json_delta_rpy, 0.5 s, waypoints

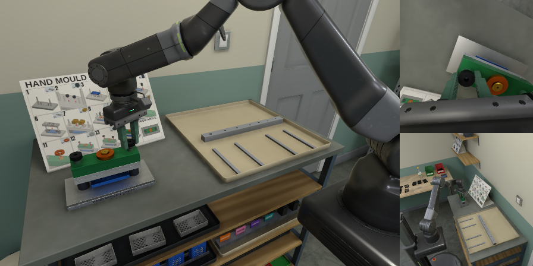R 513 470 134, 0 0 -100, -48 88 0, 30. Base. Camera -113 575 499, 77 -42 -48, -46 -89 3

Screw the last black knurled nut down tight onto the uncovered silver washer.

{"arm": {"position": {"x": 0.7, "y": -0.3, "z": -0.3}, "rotation": {"roll": 0.4, "pitch": 0.1, "yaw": -58.6}, "grip": 0.00}, "base": {"forward": -0.1, "left": 0.0, "turn_left": 0.0}}
